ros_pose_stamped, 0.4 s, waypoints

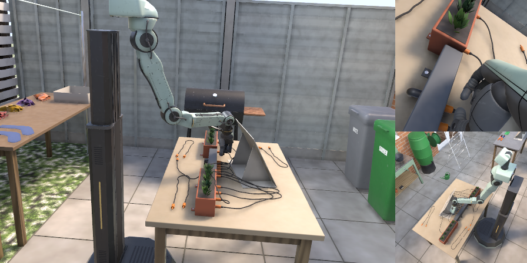R 512 257 69, -9 -30 -95, 22 92 -32, 8, tips 22 37 129, 24 76 131, 8 53 86, -13 48 77. Base. Camera 420 -1628 803, -3 95 -30, 100 5 5
pose: {position: {x: 0.5116, y: 0.2568, z: 0.0688}, orientation: {x: -0.115, y: -0.980, z: 0.158, w: 0.025}}
gripper: {position: 0.0083}
thumb: {thumb_x: 0.0218, thumb_y: 0.0369, thumb_z: 0.1289}
index: {index_x: 0.0236, index_y: 0.0755, index_z: 0.1308}
middle: {middle_x: 0.0084, middle_y: 0.0531, middle_z: 0.0862}
ring: {ring_x: -0.0133, ring_y: 0.0482, ring_z: 0.0771}
base: {forward: 0.0000, left: 0.0000, turn_left: 0.000}

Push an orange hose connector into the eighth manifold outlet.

pose: {position: {x: 0.5005, y: 0.2066, z: 0.1040}, orientation: {x: -0.380, y: -0.913, z: 0.132, w: 0.064}}
gripper: {position: 0.0074}
thumb: {thumb_x: 0.0220, thumb_y: 0.0373, thumb_z: 0.1290}
index: {index_x: 0.0235, index_y: 0.0752, index_z: 0.1308}
middle: {middle_x: 0.0083, middle_y: 0.0528, middle_z: 0.0885}
ring: {ring_x: -0.0133, ring_y: 0.0485, ring_z: 0.0789}
